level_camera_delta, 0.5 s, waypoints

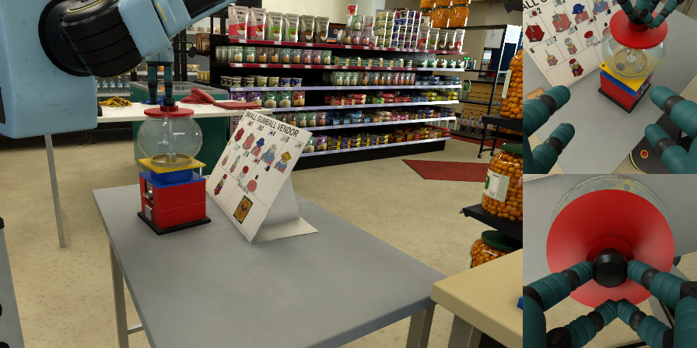R -243 106 951, 0 100 0, 21 0 -98, 22, tips 18 -19 130, 19 20 130, -19 11 128, -19 1 127. L -425 45 1073, 73 65 -21, -28 0 -96, 64, tips 19 40 131, 19 -40 131, -19 -40 131, -19 40 131. Base. Camera 432, 1 30 96, 100 -3 0

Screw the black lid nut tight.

R501500512500585500485t500523490i500467483m500474485r500523483 L500500500500500500499t500500500i500500500m500499500r500500500 B500500500
